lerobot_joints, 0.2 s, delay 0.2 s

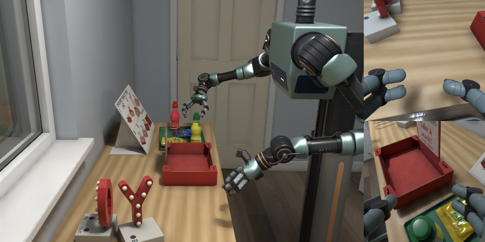R joints -10 60 77 120 -74 -3, 427 -423 931, 29 77 -57, 91 -40 -8, 75, tips 0 -47 146, 12 46 147, -12 45 147. L joints -49 5 132 11 -34 77, 332 220 878, 75 -12 -65, -19 -98 -4, 44, tips 0 31 129, 12 -30 130, -12 -30 131. Torso joints 783. Base. Camera 478 1304 1485, 0 -95 -32, -100 -1 1
{"right_j1.pos": -9.7, "right_j2.pos": 59.6, "right_j3.pos": 76.5, "right_j4.pos": 120.3, "right_j5.pos": -74.1, "right_j6.pos": -3.4, "right_grip.pos": 60, "right_thumb_x.pos": 0.0, "right_thumb_y.pos": -46.8, "right_thumb_z.pos": 145.6, "right_index_x.pos": 11.5, "right_index_y.pos": 45.5, "right_index_z.pos": 146.6, "right_middle_x.pos": -11.5, "right_middle_y.pos": 45.5, "right_middle_z.pos": 146.6, "left_j1.pos": -49.1, "left_j2.pos": 5.5, "left_j3.pos": 132.0, "left_j4.pos": 11.3, "left_j5.pos": -33.9, "left_j6.pos": 77.2, "left_grip.pos": 35, "left_thumb_x.pos": 0.0, "left_thumb_y.pos": 31.3, "left_thumb_z.pos": 129.4, "left_index_x.pos": 11.5, "left_index_y.pos": -30.0, "left_index_z.pos": 130.4, "left_middle_x.pos": -11.5, "left_middle_y.pos": -29.9, "left_middle_z.pos": 130.7, "t1.pos": 782.5, "forward.pos": 0.0, "left.pos": 0.0, "turn_left.pos": 0.0}

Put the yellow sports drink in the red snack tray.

{"right_j1.pos": -16.3, "right_j2.pos": 61.4, "right_j3.pos": 64.1, "right_j4.pos": 130.7, "right_j5.pos": -73.5, "right_j6.pos": -21.1, "right_grip.pos": 60, "right_thumb_x.pos": 0.0, "right_thumb_y.pos": -47.6, "right_thumb_z.pos": 145.3, "right_index_x.pos": 11.5, "right_index_y.pos": 45.9, "right_index_z.pos": 146.6, "right_middle_x.pos": -11.5, "right_middle_y.pos": 45.9, "right_middle_z.pos": 146.6, "left_j1.pos": -49.1, "left_j2.pos": 5.5, "left_j3.pos": 132.0, "left_j4.pos": 11.3, "left_j5.pos": -34.0, "left_j6.pos": 77.2, "left_grip.pos": 35, "left_thumb_x.pos": 0.0, "left_thumb_y.pos": 31.2, "left_thumb_z.pos": 129.7, "left_index_x.pos": 11.5, "left_index_y.pos": -29.3, "left_index_z.pos": 131.1, "left_middle_x.pos": -11.5, "left_middle_y.pos": -29.8, "left_middle_z.pos": 130.9, "t1.pos": 782.6, "forward.pos": 0.0, "left.pos": 0.0, "turn_left.pos": 0.0}
